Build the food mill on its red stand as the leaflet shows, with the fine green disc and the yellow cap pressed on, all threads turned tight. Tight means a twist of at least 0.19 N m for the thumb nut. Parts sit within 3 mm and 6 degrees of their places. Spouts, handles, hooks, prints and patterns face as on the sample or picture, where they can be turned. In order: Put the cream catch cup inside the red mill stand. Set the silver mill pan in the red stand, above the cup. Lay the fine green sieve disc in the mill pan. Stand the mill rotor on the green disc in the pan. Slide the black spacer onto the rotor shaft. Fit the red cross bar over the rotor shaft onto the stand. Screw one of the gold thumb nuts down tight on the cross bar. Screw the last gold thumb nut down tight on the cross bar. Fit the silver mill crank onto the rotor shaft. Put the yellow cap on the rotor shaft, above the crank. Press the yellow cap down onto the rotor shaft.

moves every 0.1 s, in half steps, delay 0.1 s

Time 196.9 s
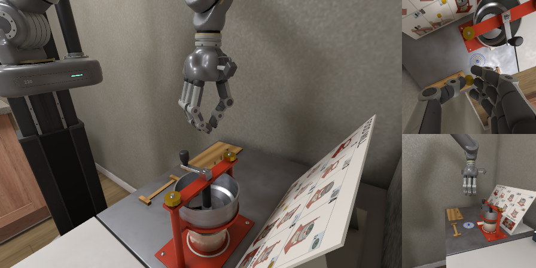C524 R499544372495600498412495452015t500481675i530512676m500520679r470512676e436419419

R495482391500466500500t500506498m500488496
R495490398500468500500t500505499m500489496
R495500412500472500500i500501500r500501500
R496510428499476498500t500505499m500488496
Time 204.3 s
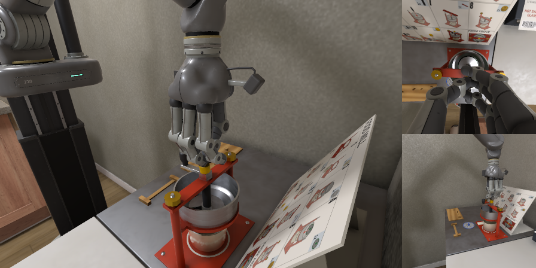C524 R497548338498600496436496423000t500494674i530495673m500511678r470499673e437426398

R496494498t500480502i500525505m500512500r500525505
R497492499t500482502i500521503m500512500
R498494501i500514502
R500502500
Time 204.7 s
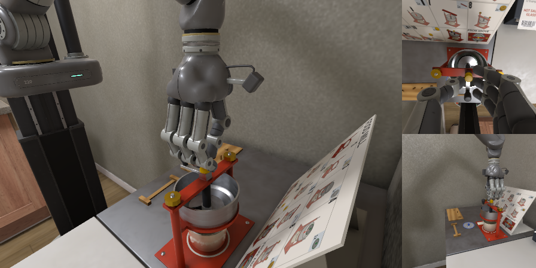C524 R497546338498600497436496423023t500476676i530521678m500523678r470523678e437425398

R500508500
R500514500
R500516500
R500518500
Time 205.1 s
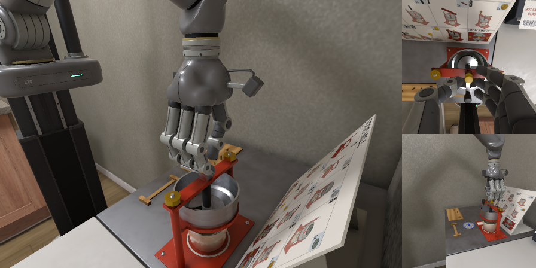C524 R497549338498600497436497423026t500474676i530523678m500524678r470524678e438427398

R500516500
R500512500
hold
hold
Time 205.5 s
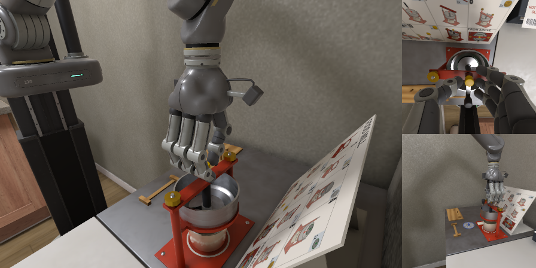C524 R497552338498600497436497423026t500474676i530523678m500524678r470524678e438428397

hold
Rt500505500i500495500m500496500r500494500
hold
Rt500505500i500495500m500496500
Rt500504500i500496500m500496500r500497500
Rt500502500i500499500m500499500
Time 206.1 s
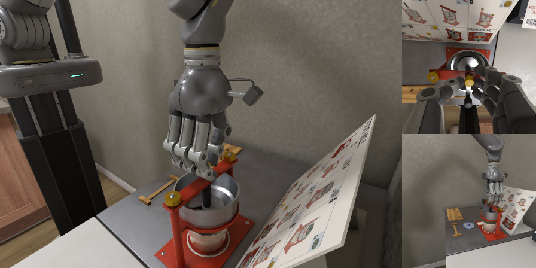C524 R497552338498600497436497423019t500478676i530519678m500521678r470518678e438428397

Rt500504498i500498499m500498499r500498499
Rt500507497i500498499m500497499r500497499
Rt500508497i500497499m500496499
Ri500497499m500494498r500496499
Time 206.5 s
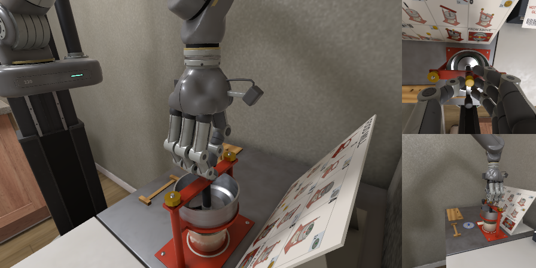C524 R497552338498600497436497423017t500481675i530516677m500521678r470516678e438428397

hold
R499500498500502500500m500493498
R499496498i500499500
R499494498500504500500
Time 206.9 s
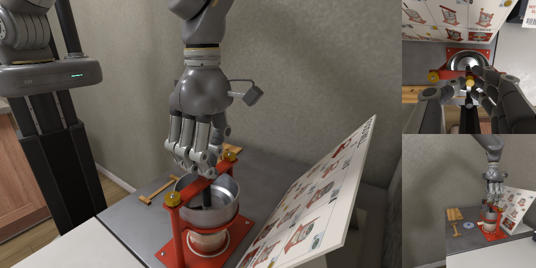C524 R497551338498600497435496424016t500481675i530514677m500521678r470513677e438428397

R500492500t500507498i500499500
R500492500500502500500
Rr500499500
Ri500499500m500492498
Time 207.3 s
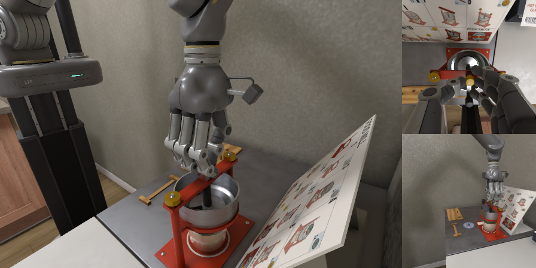C524 R497551338498600497434497425016t500481675i530513677m500521679r470512677e438428398

Rt500506498
hold
Rt500505499m500494498
Rt500503499i500501500r500501500
Rt500502499i500502500m500495498
Rt500502499i500502501r500502501
Rt500501499i500501500m500498499r500501500
R498502501t500501500i500499500m500501500r500499500
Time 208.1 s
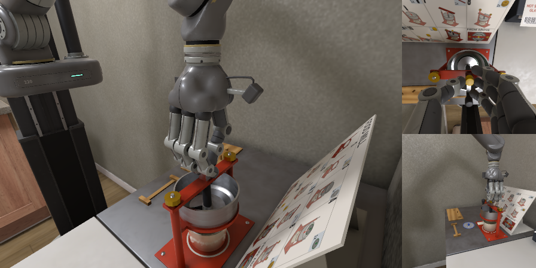C524 R497550338498600497434497425017t500480676i530514677m500521679r470513677e438427398

R498504501t500499500i500500499m500502500r500501500
Rt500498500i500502500m500503500r500502500
R500488500t500496500i500504500m500504500r500504500
R499464498t500492500i500510501m500507500r500510500
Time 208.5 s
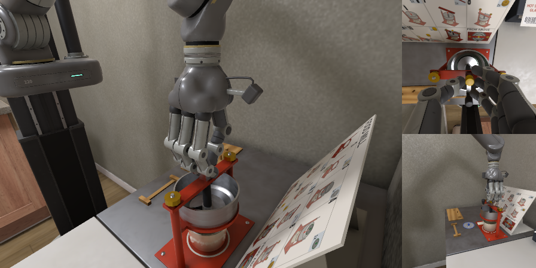C524 R497551338498600497434496425021t500479676i530515677m500523679r470514677e438427398

R498440501t500485500i500518501m500514500r500518501
R496426505t500481500i500522501m500517500r500522501
R491424508m500511500r500518501
R483426514i500510500m500505499
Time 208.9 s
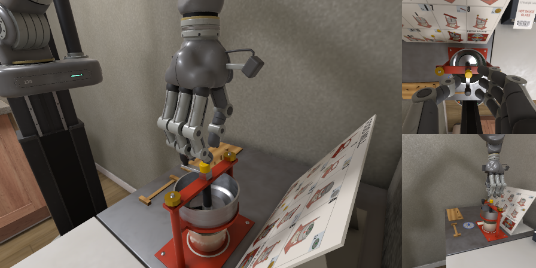C524 R496537339498600497434497425050t500464676i530534678m500538679r470533678e433420401

R476434518
R474444522i500502500
R475458521
R481470515
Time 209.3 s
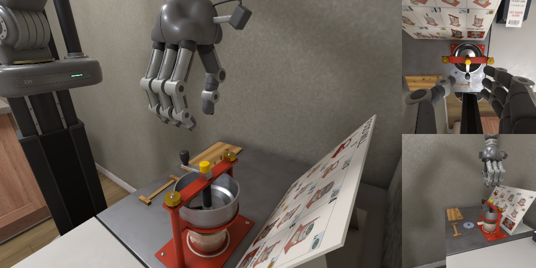C524 R491523343499600497434497425059t500458676i530540678m500540678r470540678e425411406

R489482509
hold
hold
R499500498
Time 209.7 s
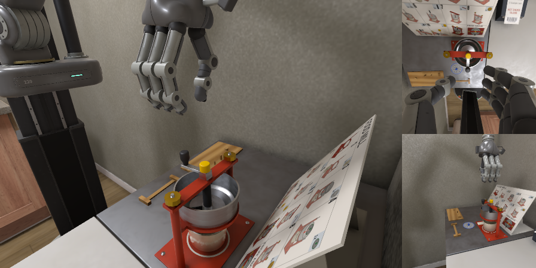C524 R489520345498600497434497425059t500457676i530540678m500540678r470540678e424409407

hold
hold
hold
hold
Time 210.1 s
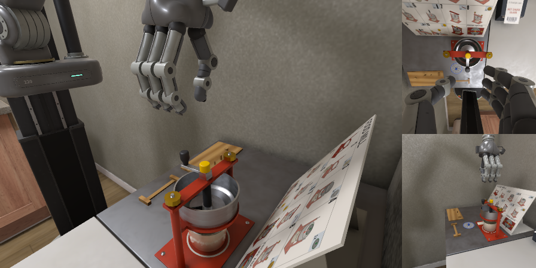C524 R489520345498600497434497425059t500457676i530540678m500540678r470540678e424409407

hold
hold
hold
hold
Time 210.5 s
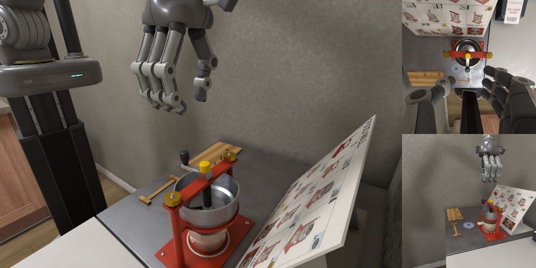C524 R489520345498600497434496425059t500457676i530540678m500540678r470540678e424409407

hold
hold
hold
hold
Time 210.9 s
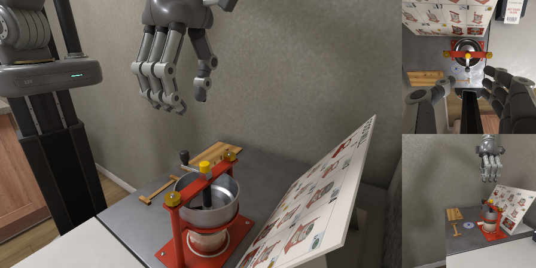C524 R489520345498600497434496425059t500457676i530540678m500540678r470540678e424409407

done
